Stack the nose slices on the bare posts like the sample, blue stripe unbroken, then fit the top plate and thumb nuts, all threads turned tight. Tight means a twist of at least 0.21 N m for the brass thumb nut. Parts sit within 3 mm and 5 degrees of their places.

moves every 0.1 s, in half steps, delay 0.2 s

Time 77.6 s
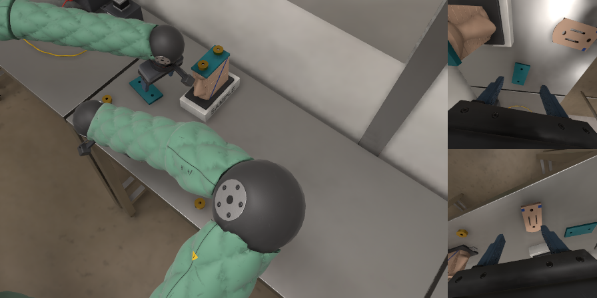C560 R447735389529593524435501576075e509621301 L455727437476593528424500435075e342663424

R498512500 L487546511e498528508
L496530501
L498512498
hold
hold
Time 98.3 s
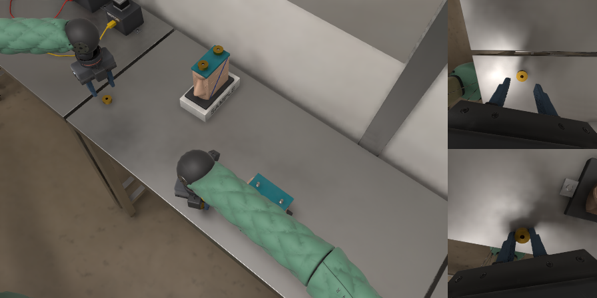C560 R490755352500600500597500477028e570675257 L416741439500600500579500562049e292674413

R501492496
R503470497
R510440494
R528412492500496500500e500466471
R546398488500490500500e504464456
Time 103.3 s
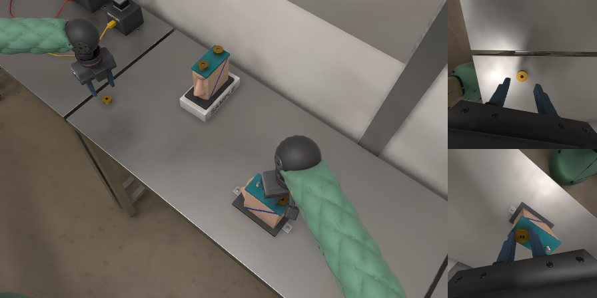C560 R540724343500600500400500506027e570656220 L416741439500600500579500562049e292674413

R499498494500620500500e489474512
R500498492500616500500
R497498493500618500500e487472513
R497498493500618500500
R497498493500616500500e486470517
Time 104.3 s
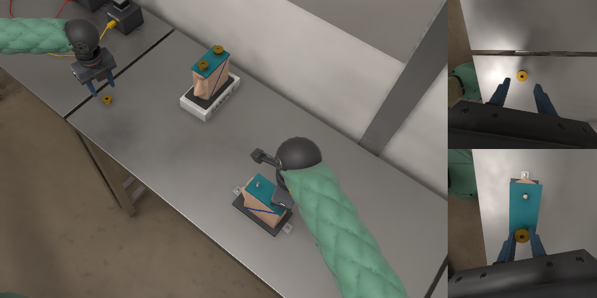C560 R541724342500600500556500583027e563640220 L416741439500600500579500562049e292674413

R499498496500540500500
hold
R500498498
hold
hold
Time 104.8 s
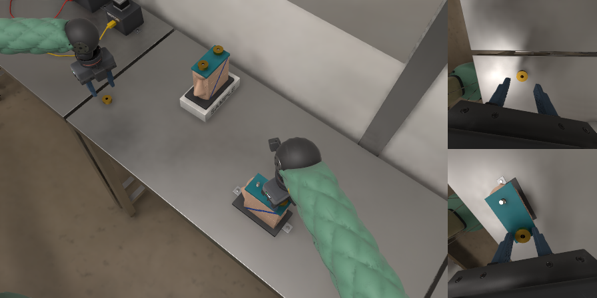C560 R541724342500600500583500555040e561636220 L416741439500600500579500562049e292674413

R499498496500452500500
R501498496500404500500
R501498496500380500500e523542509
R500498498500382500500
R498496498500380500500e516536512
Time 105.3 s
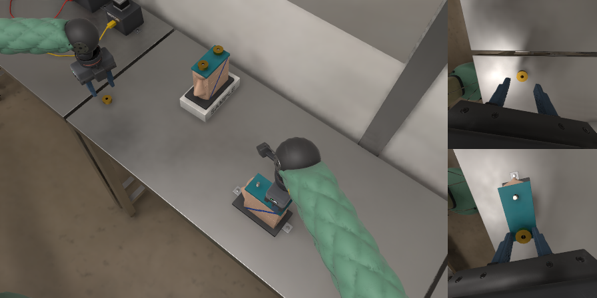C560 R541724342500600500543500590040e564641220 L416741439500600500579500562049e292674413

R498498498500382500500
R500496498500380500500e516536510
R501498496500382500500
R500498498500380500500e514532509
R500500498500380500500
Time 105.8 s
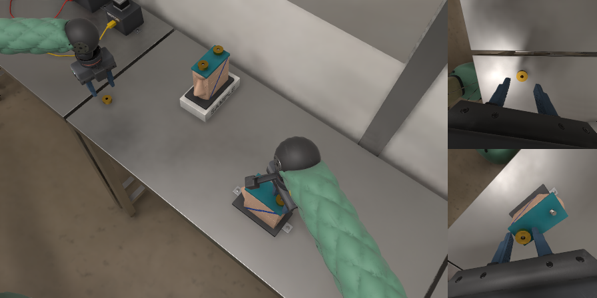C560 R540724342500600500442501581040e568650219 L416741439500600500579500562049e292674413

R500498498500382502500e512530511
R499498496500384502500
R499498496502384500500e510528510
R500498498502386500500
R500498498500388500500e508522512
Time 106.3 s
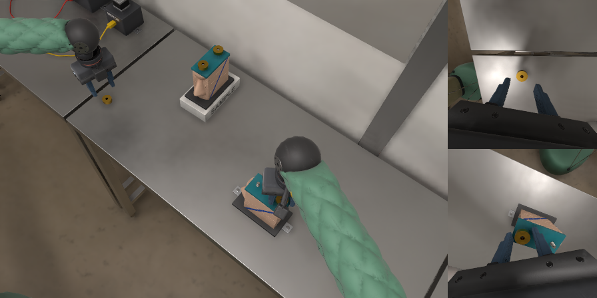C560 R540724342500600500401500489040e571657219 L416741439500600500579500562049e292674413

R500500498500384500500
R498498498500384500500
R501498496500386500500e508524512
R501496496500386500500
R498496498500388500500e506520512
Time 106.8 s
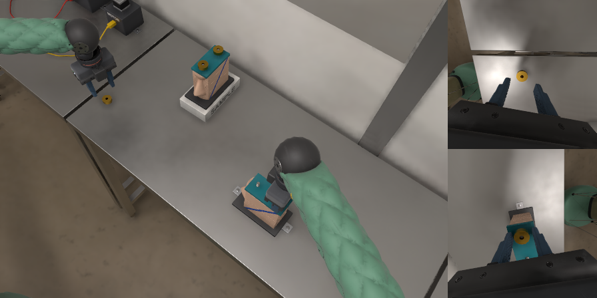C560 R540724342500600500457500410040e573663219 L416741439500600500579500562049e292674413

R498498498500386500500
R500498498500384500500e505520513
R501498496500388500500
R500498498500386500500
R500500498500386500500e505522513
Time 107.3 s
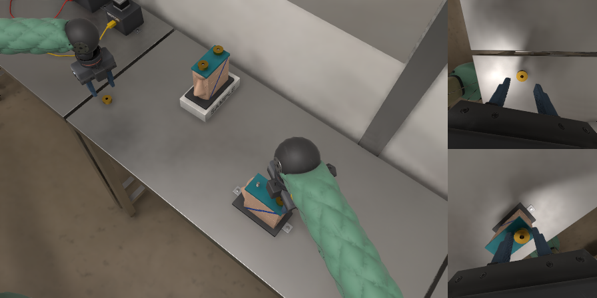C560 R540724342500600500554500416040e574668220 L416741439500600500579500562049e292674413

R500498498500386500500
R499496496500386500500e503516513
R499498496500392500460
R500496498500428500500
R500500498500470500500
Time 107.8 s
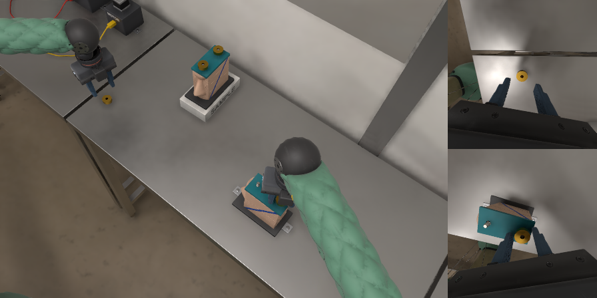C560 R540724342500600500600500501040e575672220 L416741439500600500579500562049e292674413

R498498498
R498498498500500500500
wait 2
R498498498500546500500e498492510
R498498498500590500500
R498498498500612500500e496484509
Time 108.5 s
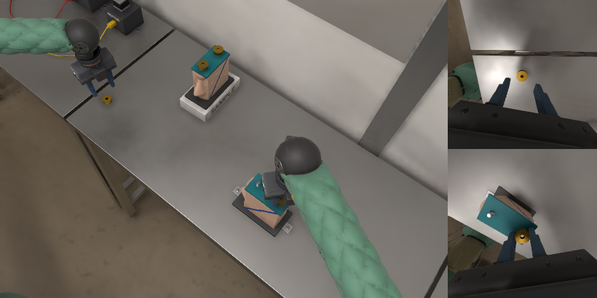C560 R541724342500600500599500512027e575672220 L416741439500600500579500562049e292674413

R498498498500614500500
R498498498500616500500e496484509
R500498498500614500500
R500498498500614500500e496484509
R501498496500616500500
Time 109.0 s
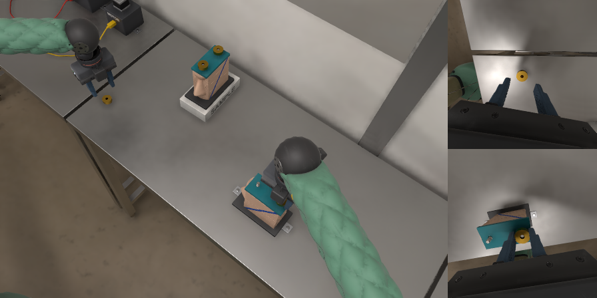C560 R540724342500600500565500424027e574668220 L416741439500600500579500562049e292674413

R501498496500616500500e496486509
R501498496500614500500e494482509
R501498496500612500500
R501498496500612500500e493482511
R501498496500616500500
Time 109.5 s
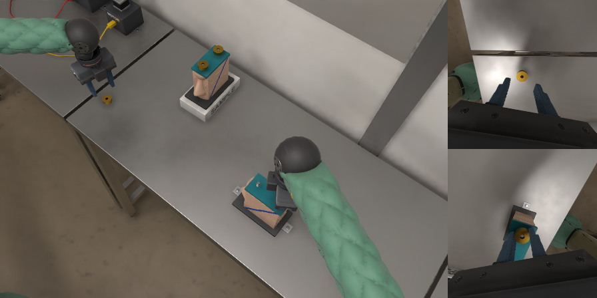C560 R540724342500600500469500405027e573663220 L416741439500600500579500562049e292674413

R499498496500616500500e493480511
R499498494500616500500
R499498494500614500500e493480511
R499498494500614500500
R499498494500612500500e491476512
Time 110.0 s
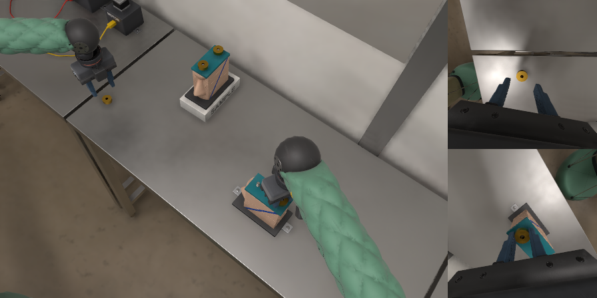C560 R540724342500600500402500478027e571657219 L416741439500600500579500562049e292674413

R499498494500614500500
R497498493500614500500e489474514
R497498493500616500500
R497498495500618500500e488474516
R497498495500620500500
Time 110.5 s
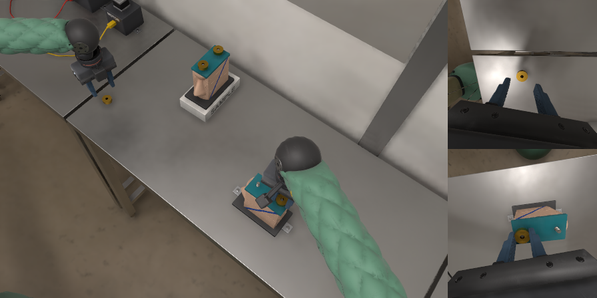C560 R541724342500600500430500572027e568650219 L416741439500600500579500562049e292674413

R497498495500618500500e486470517
R497498495500620500500
R497498495500618500500e484468517
R497498495500620500500
R497498495500616500513e479464520
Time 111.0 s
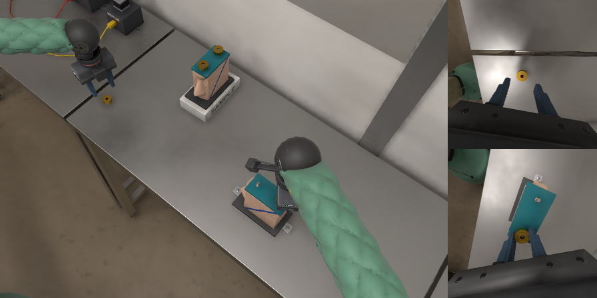C560 R541724342500600500530500595027e564642220 L416741439500600500579500562049e292674413

R497498497500582500500
R497498497500536500500
hold
hold
hold
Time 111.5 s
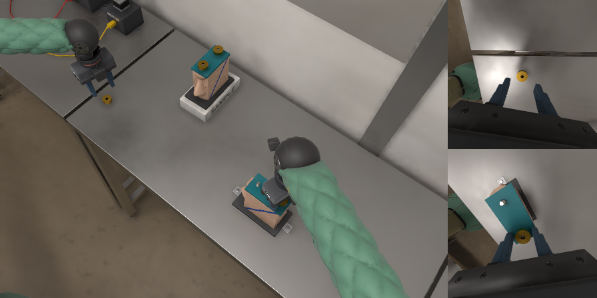C560 R540724342500600500583500555040e561636221 L416741439500600500579500562049e292674413

R501498496500452500500
R501498496500404500500e521536509
R501500496500384502500
R500498498500382500500e521540509
R500498498502380500500
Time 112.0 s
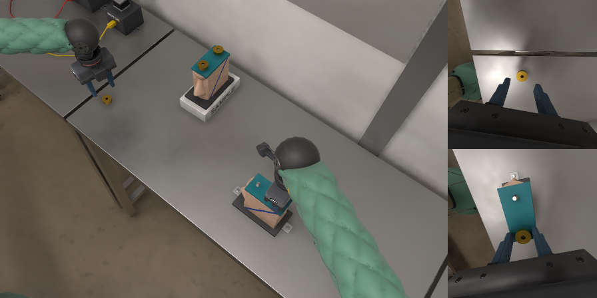C560 R540724342500600500543500590040e564642220 L416741439500600500579500562049e292674413

R498496498500378500500e516536510
R501498496500378500500
R500498498500382500500e514532511
R500500498500384500500
R498496498500382500500e512528511
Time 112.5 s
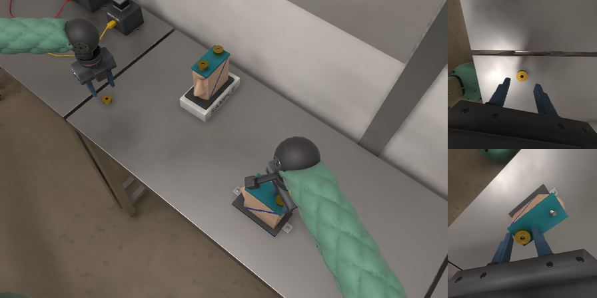C560 R540725342500600500442500582040e568651220 L416741439500600500579500562049e292674413

R499498496500384502500
R501496496502386502500e510528509
R501500496500386500500
R500498498500386500500e508524512
R498498498500384500500
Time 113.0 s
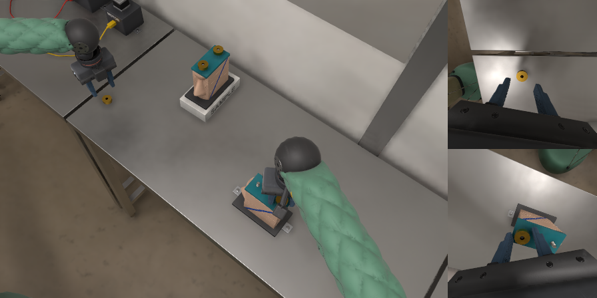C560 R540724342500600500400500493040e571657219 L416741439500600500579500562049e292674413

R500498498502388500500e508526510
R498498498502386500500
R501498496500386500500e508524512
R501498496500388500500
R500498498500386500500e505520513
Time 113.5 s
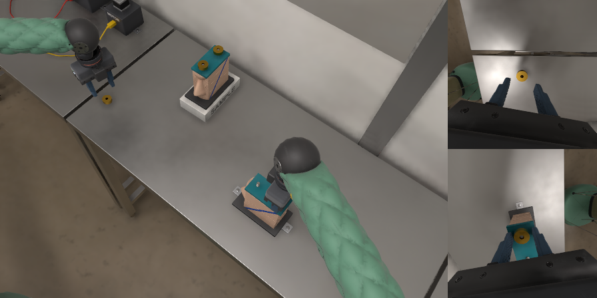C560 R540725342500600500455500411040e573663220 L416741439500600500579500562049e292674413

R500498498500384500500
R500496498500386500500
R501498496500388500500e506522512
R501498496500388500500
R498498498500384500500e505518513
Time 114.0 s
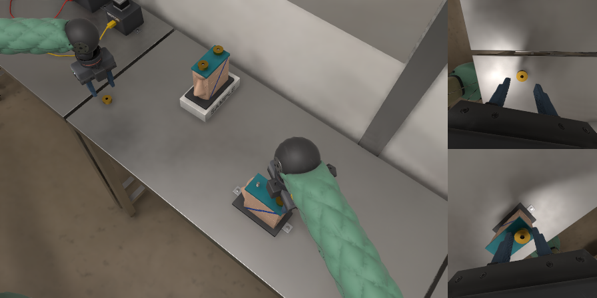C560 R540724342500600500552500415040e574668220 L416741439500600500579500562049e292674413

R498498498500386500500
R498498498500386500500e505520513
R501500496500390500460
R500496498500420500500
R501498496500466500500
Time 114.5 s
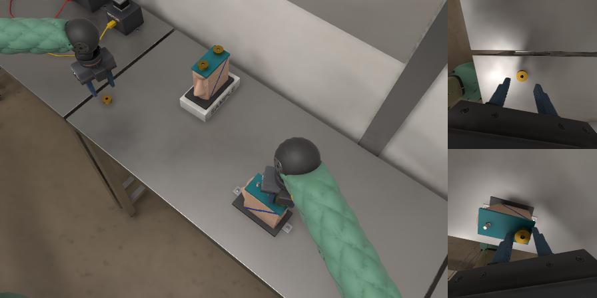C560 R540724342500600500600500499040e576673220 L416741439500600500579500562049e292674413

hold
hold
hold
R498496498500546500500e498492510
R498496498500590500500
R498498498500612500500e496484509
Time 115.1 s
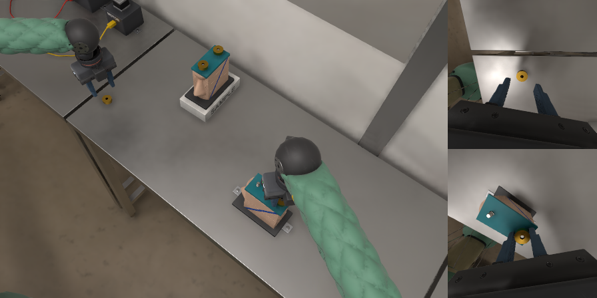C560 R540725342500600500599500512029e576673220 L416741439500600500579500562049e292674413

R498496498500616500500
R499498496500614500500e494480509
R499498496500612500500
R499498496500614500500
R499498496500616500500e495484511
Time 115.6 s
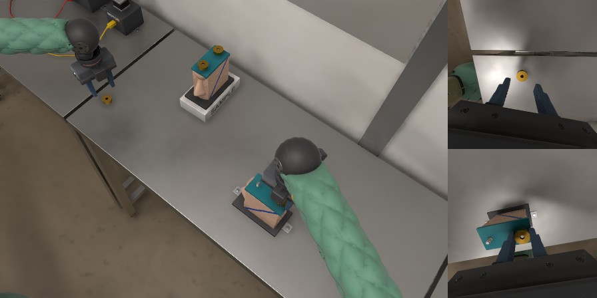C560 R540725342500600500565500424029e574668220 L416741439500600500579500562049e292674413

R499498496500614500500
R499498496500612500500e493478511
R499498496500612500500
R499498496500614500500
R499498496500616500500e495486511
